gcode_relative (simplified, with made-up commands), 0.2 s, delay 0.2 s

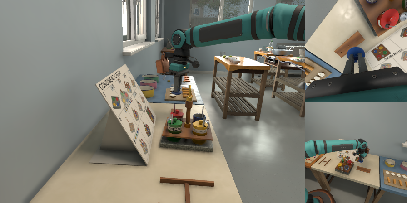R 594 -398 158, 9 -3 -100, 37 93 0, 13. Camera 503 576 408, 20 -93 -31, -98 -21 1

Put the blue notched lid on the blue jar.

G91 G1 X-15.7 Y22.5 Z3.9 A0.0 B0.0 C-15.5 S0.3
